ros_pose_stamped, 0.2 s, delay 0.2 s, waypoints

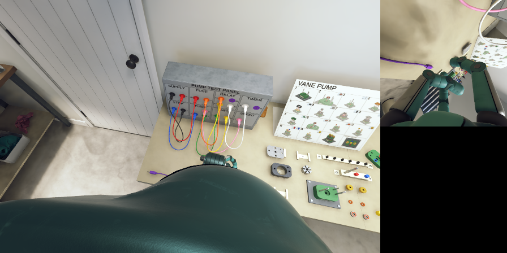R 369 -90 924, 44 -58 -69, 42 -54 73, 35, tips 0 29 106, 21 12 152, -20 12 153. Base. Head 18 61. Camera 93 21 1713, 47 16 -87, 32 -95 0
pose: {position: {x: 0.3685, y: -0.0904, z: 0.9244}, orientation: {x: 0.870, y: 0.295, z: 0.127, w: 0.375}}
gripper: {position: 0.0347}
thumb: {thumb_x: 0.0000, thumb_y: 0.0295, thumb_z: 0.1065}
index: {index_x: 0.0207, index_y: 0.0120, index_z: 0.1523}
middle: {middle_x: -0.0204, middle_y: 0.0118, middle_z: 0.1526}
base: {forward: 0.0000, left: 0.0000, turn_left: 0.000}
head: {pan: 0.321, tilt: 1.057}

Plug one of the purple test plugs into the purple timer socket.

pose: {position: {x: 0.3348, y: -0.1474, z: 0.8936}, orientation: {x: 0.861, y: 0.284, z: 0.132, w: 0.401}}
gripper: {position: 0.0334}
thumb: {thumb_x: 0.0000, thumb_y: 0.0292, thumb_z: 0.1049}
index: {index_x: 0.0200, index_y: 0.0113, index_z: 0.1518}
middle: {middle_x: -0.0205, middle_y: 0.0114, middle_z: 0.1527}
head: {pan: 0.319, tilt: 1.056}
